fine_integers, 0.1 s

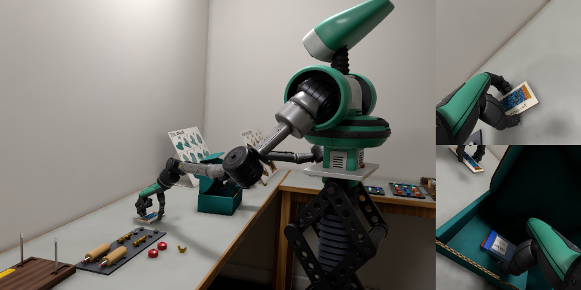R 467 -49 836, 3 1 -100, 94 35 3, 58, tips 15 10 125, 24 83 126, 6 83 125, -10 40 66, -21 39 59. L 589 264 818, 0 2 -100, -98 -17 0, 52, tips 15 -13 125, 24 -80 126, 6 -80 125, -10 -41 57, -21 -40 52. Base. Camera -356 1412 1292, 50 -85 -14, -86 -51 5
46708,-4895,83562,17822,25669,319,5802,1494,1017,12452,2397,8325,12570,611,8315,12541,-995,4035,6598,-2149,3883,5945,58937,26365,81782,-23980,20137,219,5152,1480,-1335,12455,2386,-7974,12551,595,-8000,12506,-957,-4088,5721,-2132,-4020,5212,0,0,0

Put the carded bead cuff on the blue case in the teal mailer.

46190,-5003,86150,17328,24952,2156,5806,1478,1014,12451,2395,8332,12569,606,8248,12543,-998,4036,6598,-2160,3921,5932,58566,26160,84643,-23962,20121,191,3678,1571,-2533,12344,2348,-7350,12445,585,-7451,12413,-1034,-4153,5666,-2090,-3995,5236,-6,3,-2
